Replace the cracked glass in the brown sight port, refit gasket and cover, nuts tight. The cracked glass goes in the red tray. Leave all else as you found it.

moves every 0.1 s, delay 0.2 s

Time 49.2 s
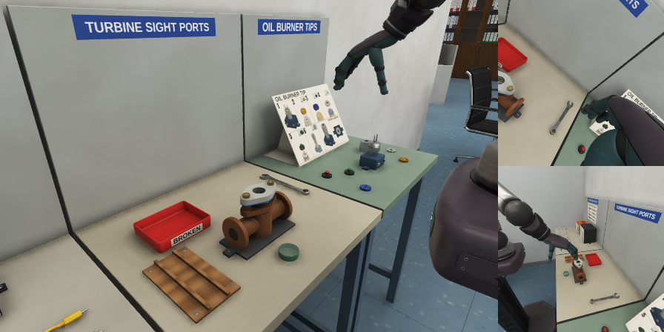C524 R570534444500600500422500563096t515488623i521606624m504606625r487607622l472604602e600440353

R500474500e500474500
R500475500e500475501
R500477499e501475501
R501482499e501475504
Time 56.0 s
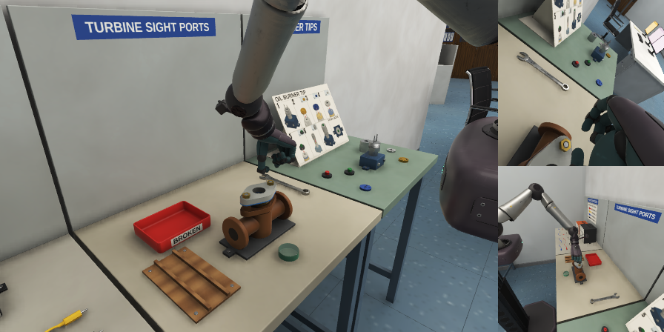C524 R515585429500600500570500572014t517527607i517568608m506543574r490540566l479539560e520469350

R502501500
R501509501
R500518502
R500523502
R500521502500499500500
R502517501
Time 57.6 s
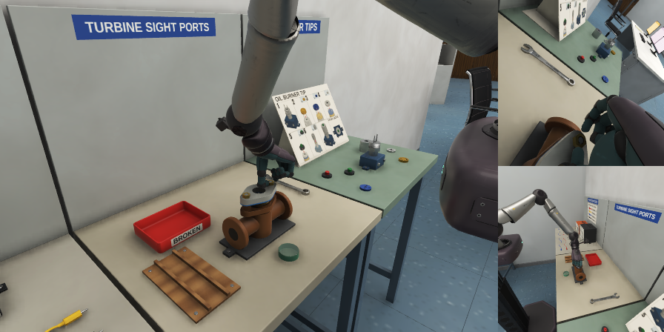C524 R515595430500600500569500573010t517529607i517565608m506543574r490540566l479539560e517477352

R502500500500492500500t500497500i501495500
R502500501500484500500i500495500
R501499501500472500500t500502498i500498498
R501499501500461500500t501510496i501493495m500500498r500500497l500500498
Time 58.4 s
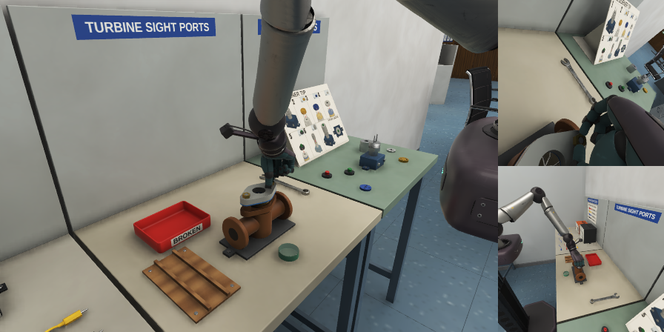C524 R515595430501600500521500598005t517532606i521559607m506543571r490540564l479540558e518474349

R498500501499429501500t503515492m500500497r500500497l501501498e496517528
R499500501499429500500m500500497r500500497l500501498
R499500501499429501500e501523548
R499500500500429501500m500500497r500501497l500500498
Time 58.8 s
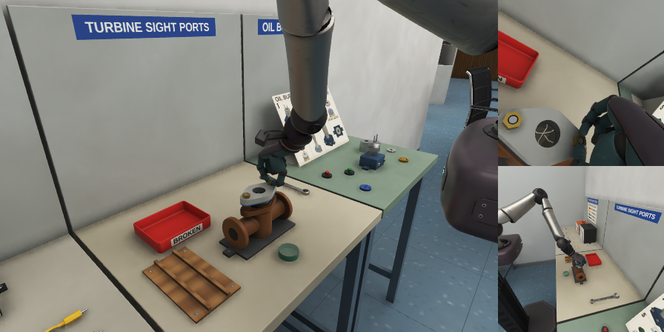C524 R514595431501600500439500579004t517532607i519559608m506543568r490540560l479540555e518476354

R499500500500428501500e504529545
R499501500500428501500t503515491m500501498l500501498
R500501499499428501500
R500500499499429500500m500501499r499501499l500501499
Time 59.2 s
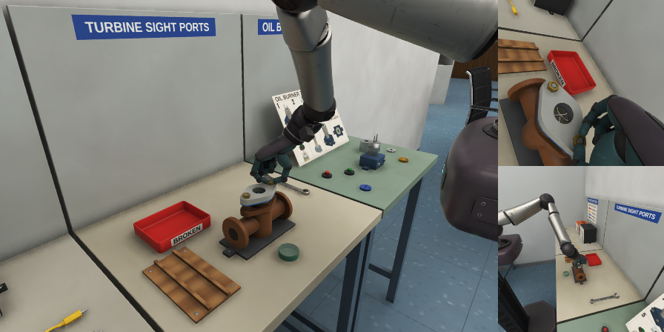C524 R514595431501600501400501505004t517532607i519559608m506543564r490541557l479541552e518484369

R500500498499429500500e502534521
R501500498500428500500
R501501498500428500500
R502501498500429500500
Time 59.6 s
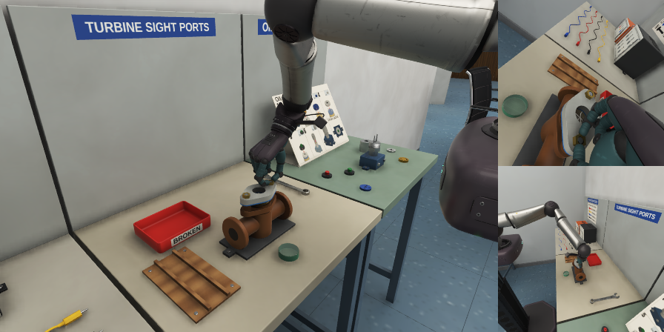C524 R513595430500600500432500427005t517532607i519559609m506545563r490542556l478542551e520494380

R502501498500429500500
R502501498500429500500
R503501499500429500500
R503501499500429500500
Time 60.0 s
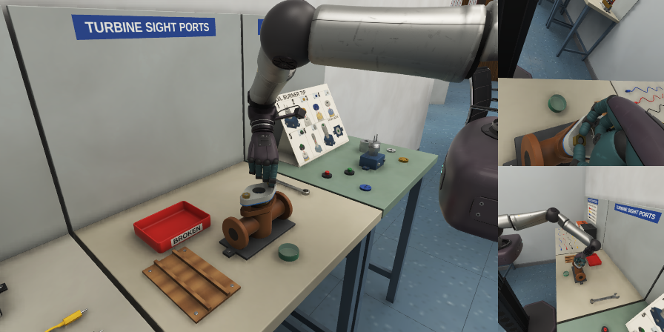C524 R513595429500600500523500403005t517532607i519559609m506545563r490542556l478542551e517505378

R503501499500429500500
R503501500500428500500
R503501500500428500500
R503501501501428500500e492502429
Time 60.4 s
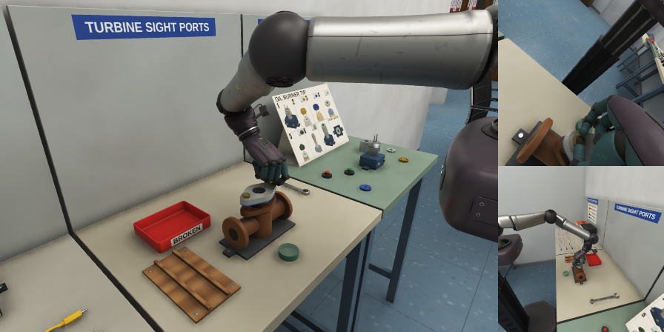C524 R514595429499600500583500445005t517532607i519559609m506545563r490542556l478542551e514508367

R503501501501428500500
R503501502501428500500t503512494i502488493r500501500
R502501502501428500500t501504498i500496498
R502500502501432500500t500499500i500501500r500499500
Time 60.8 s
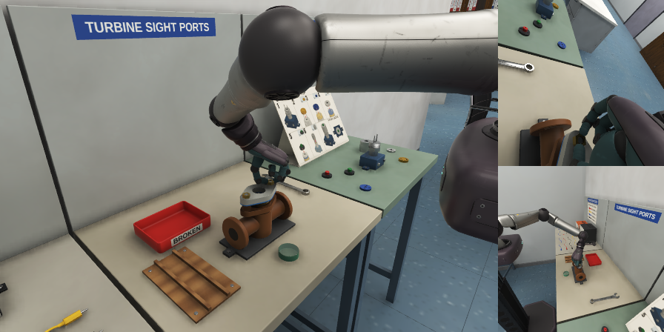C524 R514595429500600499596501528005t517532607i519559608m506545563r490542556l478542551e511508344

R502500501502452500500t500496500i499503500r500499500
Rt500494500i500505500
R501500500t499493501i499508499m500499505r500500503l501498502
Rt500497500i499505500m500500506r500499503l500499503
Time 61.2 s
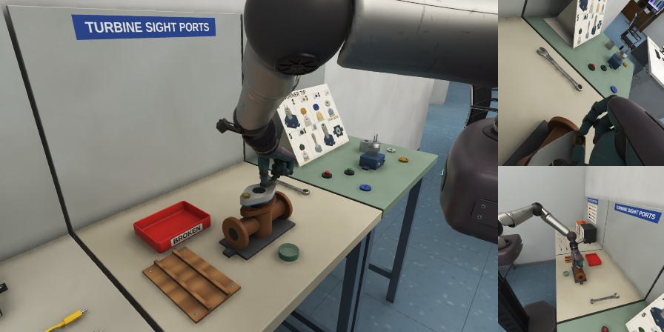C524 R515595430501600499553500585009t518529607i519562608m506545563r490541556l478542551e513499330

Rt500500499i499502500m500500506r500499507l500498505
Rt500502499m500500506
Rr500500504
R501500501500513500500r500500502l501500502
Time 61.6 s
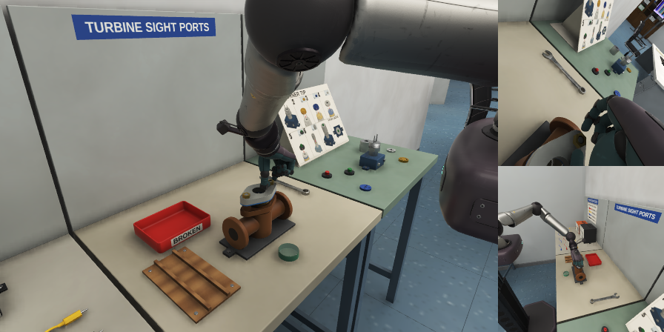C524 R515595430500600500551500586016t517525607i518567608m506544570r490540562l478540556e513498329

R501500500499537501500m500500501r500500502
R500500499499558501500m500500501r500500502l500500502
R500499499500570500500
R500499499500573499500l500500501
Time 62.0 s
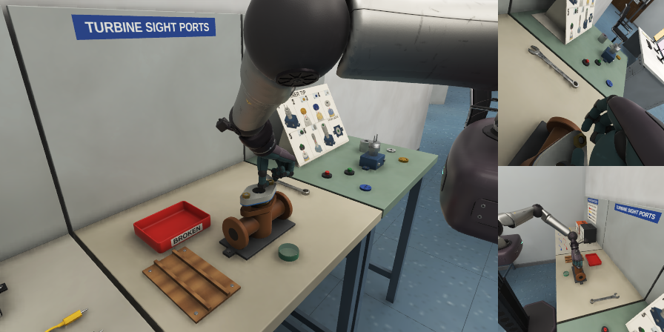C524 R514595430499600500571501571014t517526606i517567608m506544573r490540565l479539558e512502329

R501499500499574499500
R501499500499574500500
R500499500499574500500
R500499500499574501500
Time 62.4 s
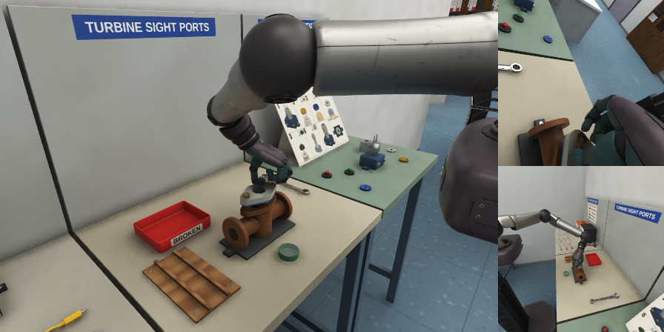C524 R514595429500600501600500491014t517527606i517567608m506544574r490540566l478539559e511510347

R500499500499574501500
R500498501499574501500
R500498501499574501500
R500499502499574501500
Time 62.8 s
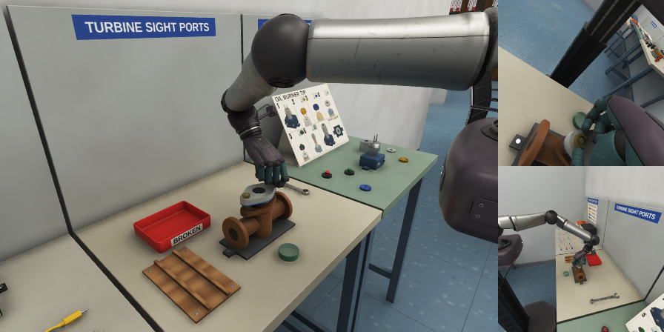C524 R514595429501600501556501417014t517527606i517567608m506544574r490540566l478539559e515509370

R500499502499574501500
R500499502500574501500
R501498502500574501500e502472497
R502499502500573501500
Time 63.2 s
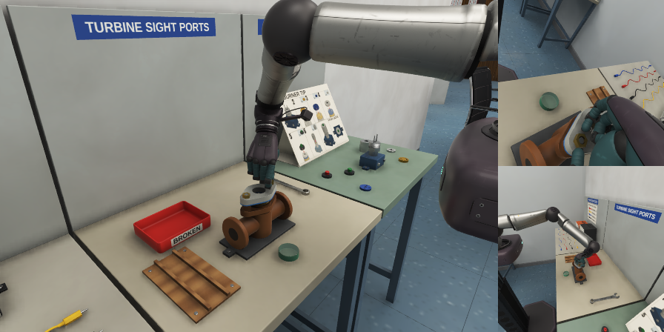C524 R513595430501600500460500409014t517527606i517567608m506544574r490540566l478539559e520500381

R502499502500573501500
R503499501500573500500
R503499500500573500500e495471466
R504499500501573500500
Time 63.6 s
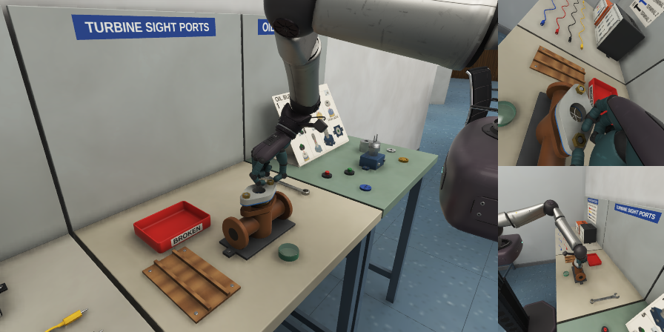C524 R513595431500600500407500464014t517527606i517567608m506544574r490540566l478539559e519492378

R504499500501573500500e494475452
R504499499501573499500e496476449
R503499498500573499500e498479450
R503500498500573499500
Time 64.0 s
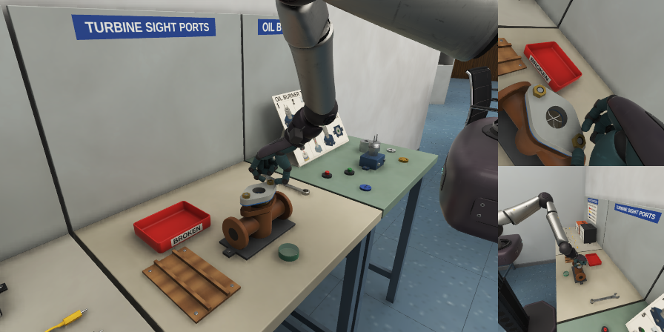C524 R514595431499600500413500550014t517527606i517567608m506544574r490540566l478539559e518482366

R502499498501573500500
R502499498501573499500
R501499497500573499500
R500499497500573499500e498507506
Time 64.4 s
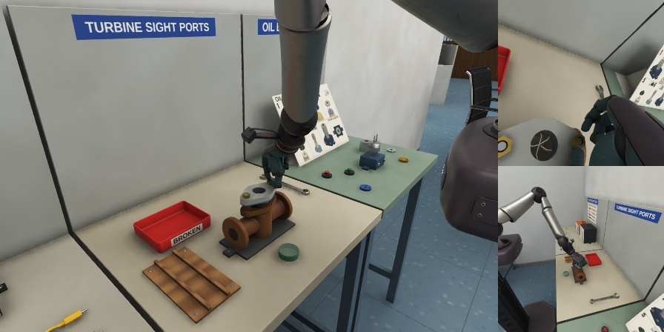C524 R515595431499600500496500600014t517527606i517567608m506544574r490540566l478539559e519473350

R499500497500573499500
R498500497500573499500
R498499498499573500500
R498499498499573500500t500505500i500495500
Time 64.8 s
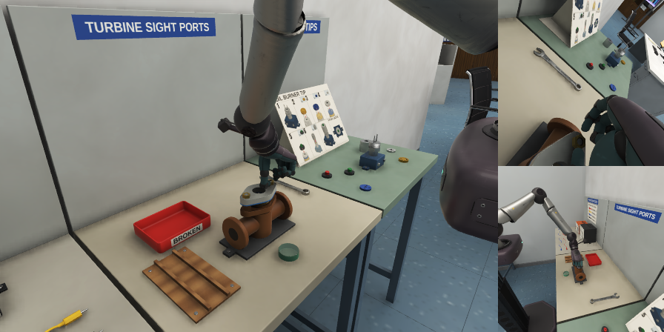C524 R515595430499600501568500574014t517526606i517567608m506544574r490540566l478539559e518475352

R498499500499573500500
R498499500499559499500i500494500
R500499502499535500500t501498500i501494500
R501499501499514500500i501494500
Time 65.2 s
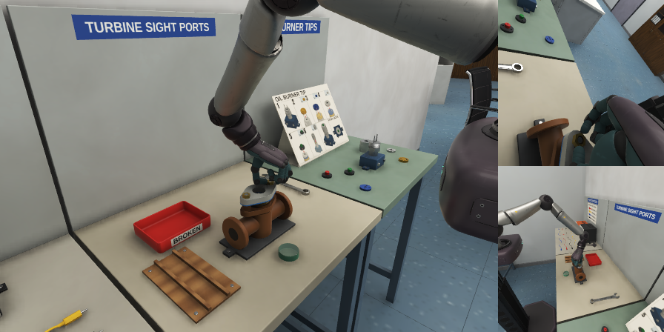C524 R514595429500600501600500494009t517530607i518563608m506544574r490540566l478539559e517485365

R501499501t500497500i501494500
Rt500503498i500497497m500500499r500500499
Rt500508497i501494495m500500497r500500497l501500498
Rt501511496i502491493
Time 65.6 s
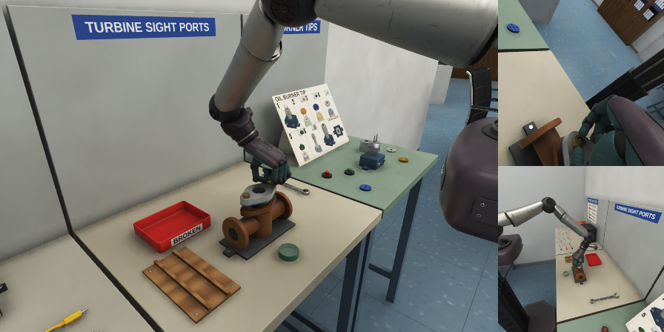C524 R514595429500600500596500473008t517527606i518558609m506544574r490540566l478539559e518488372

R501499502500486500500m500500497r500500497l501501497
R502499502500463500500t501509496i502487493m500500497r500500497
R503499502500443500500m500500497r500500497l500500498
R503499502500432500500i503487493m500500497r500500497l500500498e498473456
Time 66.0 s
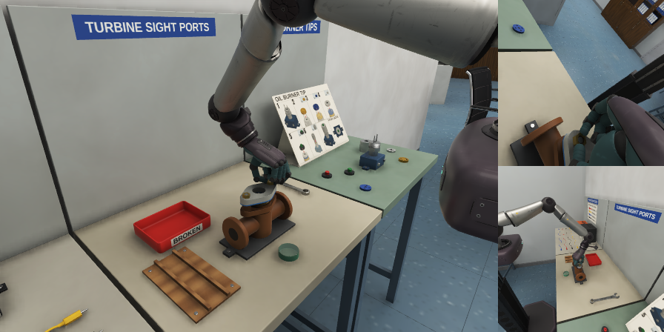C524 R514595429500600500599500489005t517532606i518560608m506544570r490540562l479540556e517487369

R503499503500429500500m500500497r500500497l500500498
R502499503500428500500
R501500503501428500500m500500497r500501498l500501498
R500500503501429500500
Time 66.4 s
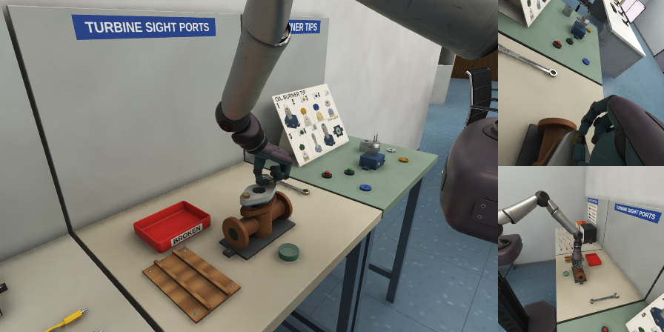C524 R515595429500600500582500558004t517532606i520559609m506544566r490540559l479540554e517480357

R500500503500429501500
R499500503500429501500m500501498r500501499l500501498
R499500502500429501500e497509511
R499500502500429500500e495517522
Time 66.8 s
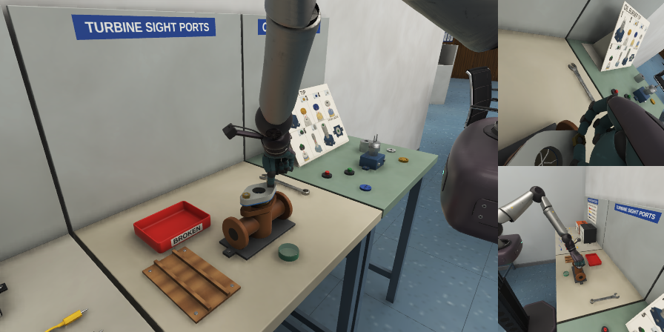C524 R515595430500600500497500600004t517532606i521559609m506544563r490541557l478541552e519473350

R498500501500429500500t502509495r499501499
R498500501500429501500e499522544
R498500500499429501500e501525546
R498500499499429501500
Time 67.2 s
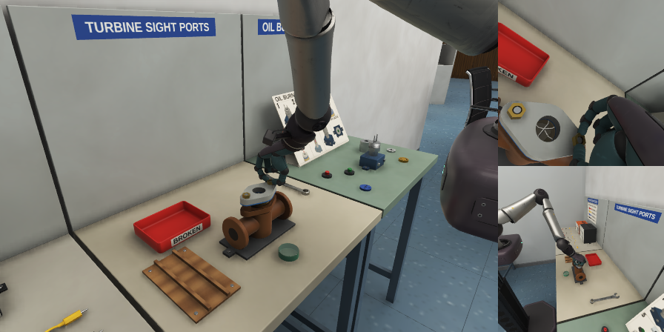C524 R514595431501600500429501571005t517532607i521559609m506545562r490542556l478542551e518477356

R499500499499429501500
R499500498499429501500e505530537
R500500498500429501500
R500500497500429500500
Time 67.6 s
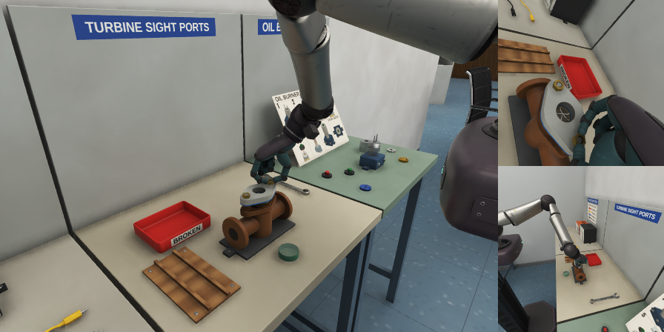C524 R513595431500600500402500481005t518532607i521559609m506545562r490542556l478542551e519487375

R501500497500429500500
R502500497499429500500
R502500498499429500500e497532501
R503500498500429500500
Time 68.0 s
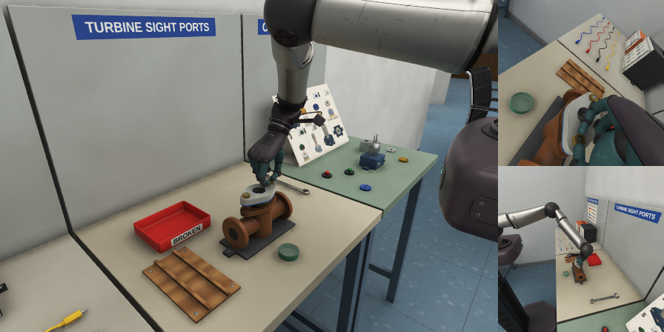C524 R513594430500600500451500413005t517532607i521559609m506545562r490542556l478542551e520498381

R503500498500429500500
R504500498500429500500t503509495
R504500499500429500500
R504500499500429500500
